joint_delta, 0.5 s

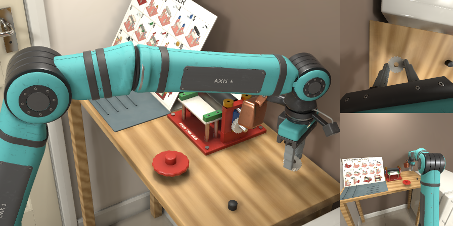R joints 25 16 83 -1 79 -131, 755 -322 58, 1 -2 -100, -96 -28 0, 38. Base. Camera -31 -902 837, 49 66 -57, 81 -59 0

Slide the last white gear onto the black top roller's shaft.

R555519489809712565489 B500500500
